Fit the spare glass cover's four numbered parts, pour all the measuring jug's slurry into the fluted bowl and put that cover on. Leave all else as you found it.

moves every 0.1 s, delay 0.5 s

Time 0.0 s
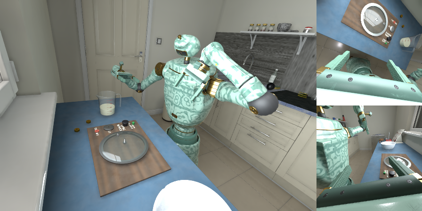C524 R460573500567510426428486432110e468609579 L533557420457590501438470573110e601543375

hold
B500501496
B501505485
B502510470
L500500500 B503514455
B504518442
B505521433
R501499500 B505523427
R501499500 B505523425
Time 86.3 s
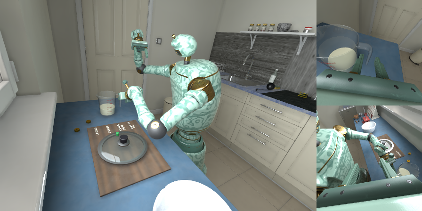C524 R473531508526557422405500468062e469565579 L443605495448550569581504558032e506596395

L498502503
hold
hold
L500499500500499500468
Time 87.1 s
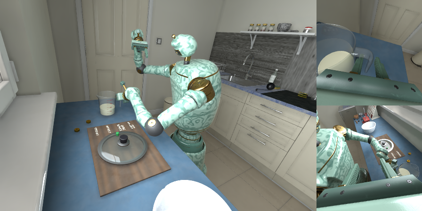C524 R473531508526557422405500468062e469565579 L438609501448550569581505558032e503598402

hold
hold
L500497500
L501492500
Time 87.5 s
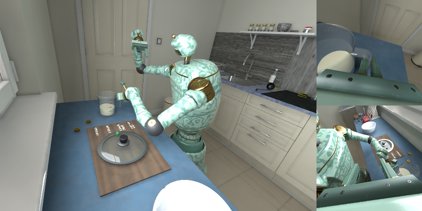C524 R473531508526557422405500468062e469565579 L438609501447550569581505559010e503598403

L502487499
L504480497
L505475494499501502500
L508469491
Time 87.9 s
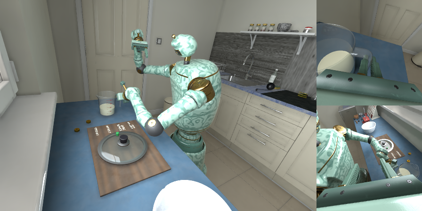C524 R473531508526557422405500468062e469565579 L438609501447550569581505559010e503598403

L510465489499502502500
L512465487
L512467487499502502500
L511472488500502502500
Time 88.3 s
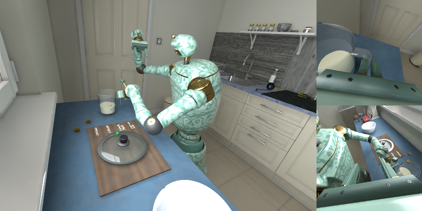C524 R473531508527557422405500468062e469565579 L439604500448551569581503559010e502596402

L509478490
L506484493499501502500
L504489496
L502494498
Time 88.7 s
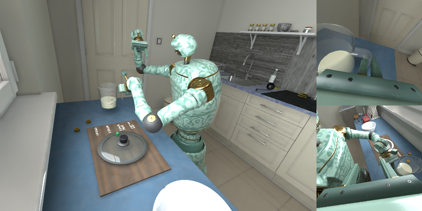C524 R473531508527557422405500468062e469565579 L442590495449551570582503557010e500589397

hold
hold
L501498500499500502500
L501498500499500503500 B500500501
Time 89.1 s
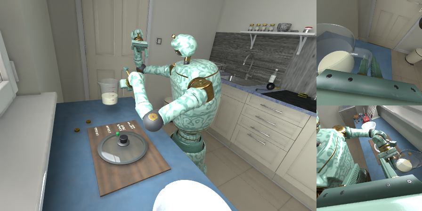C524 R473531508527557422405500468062e469565579 L445582491450550571583503556010e500585392

B499503507
B498509519
B496516534
R502499497501500500500 B495523547
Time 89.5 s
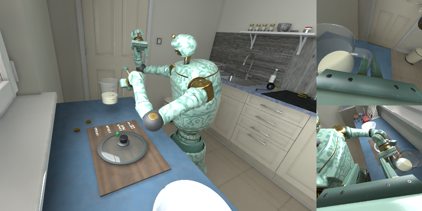C524 R473531508527557422405500468062e469565579 L445582491451550571583503556010e500584392

B493528558
B492531566
B491534573
L502498500 B490536577
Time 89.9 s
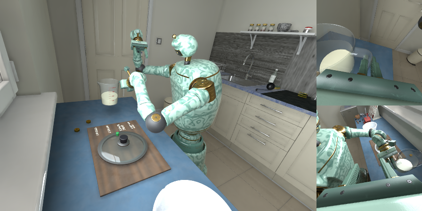C524 R474531503529557423407500464062e468565575 L447582485448550569581504559010e504584389

B490536577
B491535575
B492533569
B492529562
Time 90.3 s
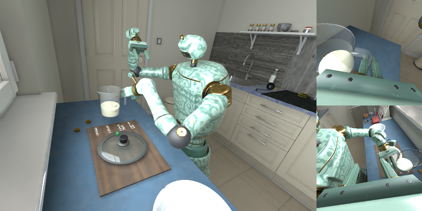C524 R479531473542557430414500449062e462564546 L456582450436550559569504572010e526584368

B493524552
B495519540
B498512526
B499505512
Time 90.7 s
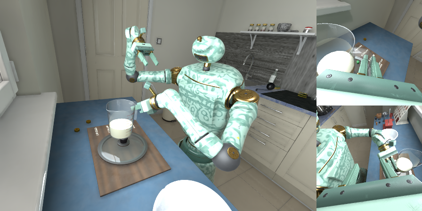C524 R494531437557557441428500431062e460564505 L476582410425550543552504585010e563584345

hold
hold
hold
hold
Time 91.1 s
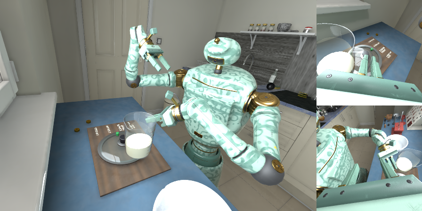C524 R507531418564558449437500422062e465564476 L493582389420550533540504591010e592584334

hold
hold
L503497500499500501500
L506496499500500500500
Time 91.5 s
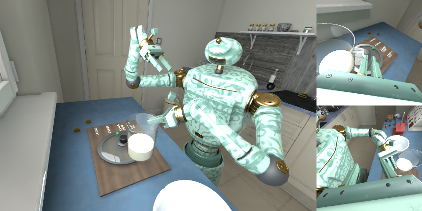C524 R508531416565557450439500421062e466564473 L495582386419550531538504592010e595584333

L512494497503499499500
L518491494505499499500
L525489490507499498500
L531487489509499497500
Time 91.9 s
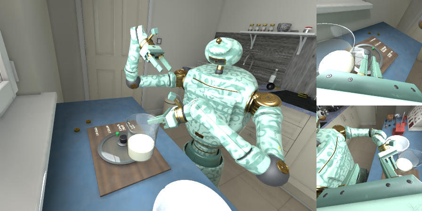C524 R508531415565557450439500421062e466564473 L495582386419550531538504592010e595584333

L536485486511498496500
L540484484513498496500
L543484482514498496500
L543485482514498496500
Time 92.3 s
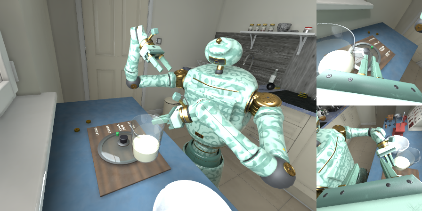C524 R508531415565557450439500421062e466564473 L500580384420550534537496593010e599584332

L542485481513498496500
L541485480513498496500
L539487481513498496500
L535488483512499497500
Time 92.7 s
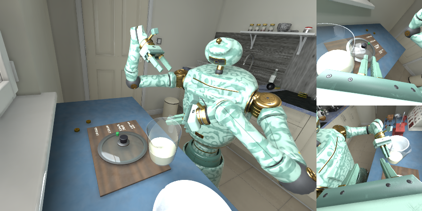C524 R508531415565557450439500421062e466564473 L515574377423548541534476591010e612584328

L529490486510499498500
L523492489507499498500
L516495492505499499500
L510496495503500500500
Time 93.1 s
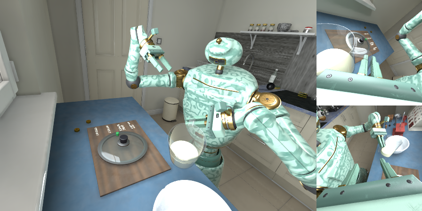C524 R508531415565557450439500421062e466564473 L532568367425544549528454585010e630583327

L505497498501500500500
hold
hold
hold
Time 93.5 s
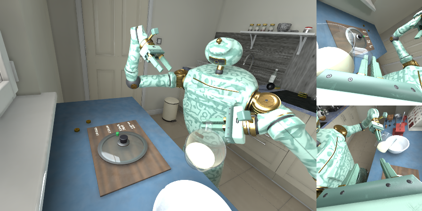C524 R508531415565557450439500421062e466564473 L543565361426541553524442578010e644582328

L500501499502500500500
L499503497504500499500
L498506494507500498500
L498508491509500498500
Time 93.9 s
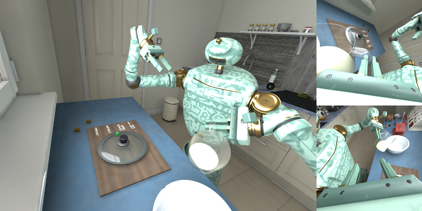C524 R508531415565557450439500421062e466564473 L545565360426540554523440576010e647581329

L498506490510500497500
L498502489511500497500
L497497490510500498500
L498495491508500498500
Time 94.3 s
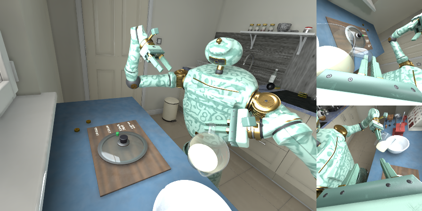C524 R508531415565557450439500421062e466564473 L544566359427538556523436573010e646582329

L499494492506499498500
L499494493506499499500
L499495495505500499500
L499496495504500499500
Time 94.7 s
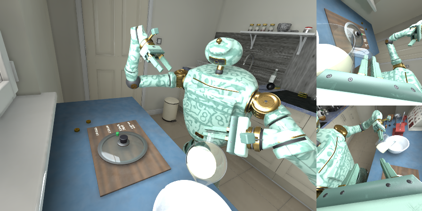C524 R508531415565557450439500421062e466564473 L543569355429532562519424562010e645585330

L499496496504500500500
L499496496504500500500
L499496496504500499500
L499496496503500499500
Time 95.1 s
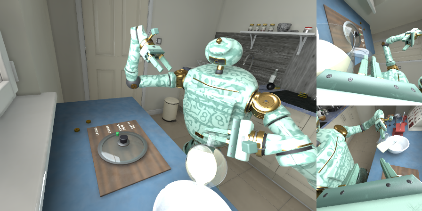C524 R508531415565557450439500421062e466564473 L542567352429529564517418555010e643586330

L499497496503500499500
L500497495504500499500
L500497495504500499500
L499497496504500500500
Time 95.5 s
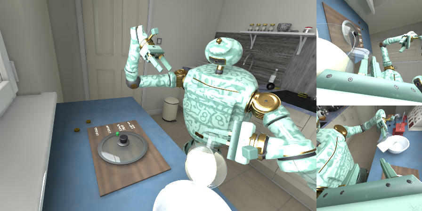C524 R508531415565557450439500421062e466564473 L541566349430525567515414549010e641587330

L499497496504500500500
L499497495504500499500
L499497495504500499500
L499497495504500499500
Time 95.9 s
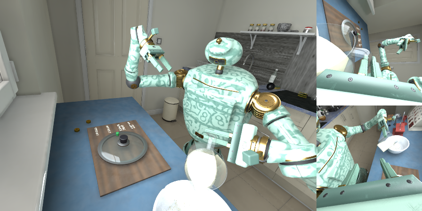C524 R508531415565557450439500421062e466564473 L541565347431523568513411544010e640587329

L499497495504499499500
L499497495503499499500
L499497495504500500500
L499497494505500499500
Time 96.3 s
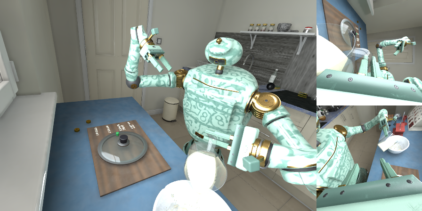C524 R508531415565557450439500421062e466564473 L540565345431520569512408539010e639587329

L499497494505500499500
L499497494504500499500
L498497493505500499500
L498497493505500499500
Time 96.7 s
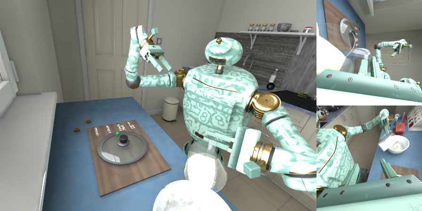C524 R508531415565557450439500421062e466564473 L539565343431518570510407534010e637587329

L498497493505500499500
L499497492505500499500
L498496491506500498500
L498495491507500498500
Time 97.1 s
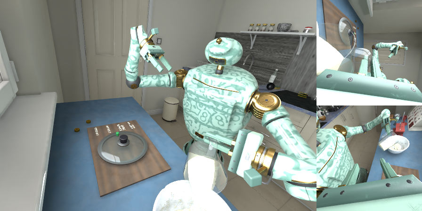C524 R508531415565557450439500421062e466564473 L538564340431514571508404527010e635587329

L497494490507500499500
L497494488508500499500
L497494486509499498500
L496494485510499497500
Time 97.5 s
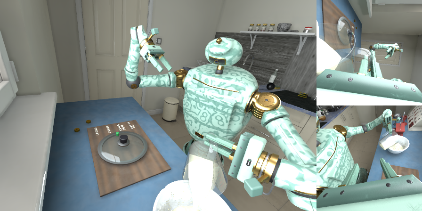C524 R508531415565557450439500421062e466564473 L537563336432510572506402520010e633587328

L496494483510500497500
L495494481511500497500
L495494480513500497500
L495495479513500497500
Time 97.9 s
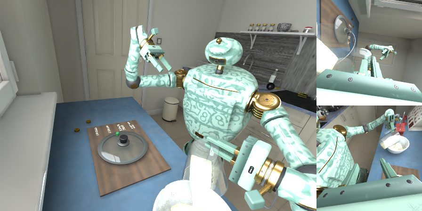C524 R508531415565557450439500421062e466564473 L536561332432504573503400509010e630586328

L494496479513500497500
L494497479513499497500
L495498481512499497500
L496499484511500497500
